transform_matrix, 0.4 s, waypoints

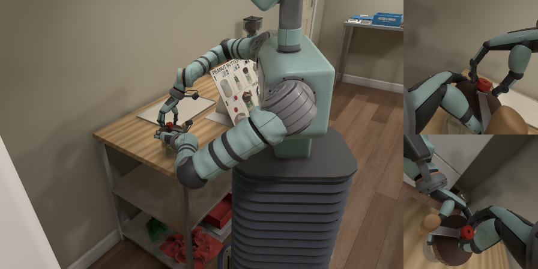R 424 -209 144, -1 -2 -100, 81 59 -2, 32, tips 13 17 105, 20 61 105, 6 62 106. L 425 -201 104, 0 -93 -37, -100 0 -1, 81, tips 12 17 99, 18 -92 102, 4 -91 104. Base. Camera 185 883 779, 8 -84 -53, -100 -7 -4
right matrix: -0.590 0.808 -0.006 0.424 0.808 0.589 -0.021 -0.209 -0.014 -0.017 -1.000 0.144; gripper: 0.032; thumb: 0.013 0.017 0.105; index: 0.020 0.061 0.105; middle: 0.006 0.062 0.106
left matrix: -0.009 -1.000 0.003 0.425 -0.373 0.000 -0.928 -0.201 0.928 -0.009 -0.373 0.104; gripper: 0.081; thumb: 0.012 0.017 0.099; index: 0.018 -0.092 0.102; middle: 0.004 -0.091 0.104
base: 0.000 0.000 0.000

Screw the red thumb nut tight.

right matrix: -0.998 0.058 0.002 0.426 0.058 0.998 -0.013 -0.209 -0.003 -0.013 -1.000 0.146; gripper: 0.033; thumb: 0.012 0.016 0.105; middle: 0.006 0.062 0.105
left matrix: -0.005 -1.000 0.000 0.426 -0.377 0.002 -0.926 -0.201 0.926 -0.005 -0.377 0.104; thumb: 0.012 0.011 0.101; index: 0.016 -0.079 0.105; middle: 0.004 -0.083 0.106
base: 0.000 0.000 -0.001
